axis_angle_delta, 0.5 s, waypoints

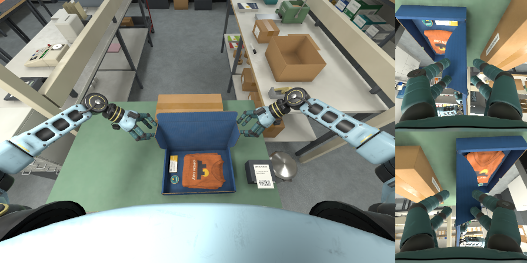R 449 -201 258, -6 64 -77, -100 -3 5, 39, tips 18 -28 131, 19 27 130, -19 26 131, -19 -27 131. L 435 203 258, -2 -64 -77, 100 3 -5, 39, tips 19 28 131, 19 -27 130, -19 -27 130, -19 27 131. Base. Head 0 60. Camera 120 0 803, 50 0 -87, 0 -100 0

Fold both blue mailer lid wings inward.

right position: -0.4 3.0 0.1; rotation: 0.87 0.18 0.46 0.1; gripper: 1.2; thumb: 0.0 1.4 -0.4; index: 0.0 -2.1 -0.6; middle: 0.0 -2.1 -0.7; ring: 0.0 2.1 -0.7
left position: -0.2 -3.0 0.1; rotation: -0.73 0.58 0.36 0.1; gripper: 1.1; thumb: 0.0 -1.5 -0.3; index: 0.0 2.1 -0.7; middle: 0.0 2.1 -0.6; ring: 0.0 -2.2 -0.7
base: 0.0 0.0 0.0
head: -0.1 0.0
